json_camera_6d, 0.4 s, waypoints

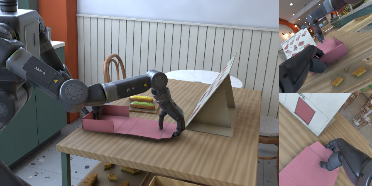R 114 141 1340, -25 85 46, 96 28 -1, 42, tips 15 20 124, 21 79 126, 4 75 125, -12 75 122, -28 77 109. L -202 101 1439, 33 94 0, -83 29 47, 3, tips 15 -44 122, 19 -62 125, 5 -62 124, -13 -60 121, -28 -62 110. Base. Camera 1443, 4 -95 -32
{"right": {"position": [0.114, 0.141, 1.340], "rotation": [0.138, -0.438, 0.888, 0.959, 0.282, -0.010], "gripper": 0.042, "thumb": [0.015, 0.020, 0.124], "index": [0.021, 0.079, 0.126], "middle": [0.004, 0.075, 0.125], "ring": [-0.012, 0.075, 0.122], "little": [-0.028, 0.077, 0.109]}, "left": {"position": [-0.202, 0.101, 1.439], "rotation": [-0.444, 0.152, -0.883, -0.834, 0.291, 0.469], "gripper": 0.003, "thumb": [0.015, -0.044, 0.122], "index": [0.019, -0.062, 0.125], "middle": [0.005, -0.062, 0.124], "ring": [-0.013, -0.060, 0.121], "little": [-0.028, -0.062, 0.110]}, "base": [0.000, 0.000, 0.000]}

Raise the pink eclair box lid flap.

{"right": {"position": [0.106, 0.147, 1.346], "rotation": [0.135, -0.439, 0.888, 0.989, 0.011, -0.144], "gripper": 0.035, "thumb": [0.015, 0.026, 0.123], "index": [0.021, 0.073, 0.125], "middle": [0.004, 0.073, 0.125], "ring": [-0.013, 0.075, 0.121], "little": [-0.028, 0.073, 0.109]}, "left": {"position": [-0.197, 0.101, 1.438], "rotation": [-0.412, 0.135, -0.901, -0.897, 0.114, 0.427], "gripper": 0.000, "thumb": [0.015, -0.064, 0.112], "index": [0.020, -0.040, 0.115], "middle": [0.005, -0.057, 0.122], "ring": [-0.012, -0.056, 0.119], "little": [-0.028, -0.061, 0.109]}, "base": [0.000, 0.000, 0.000]}
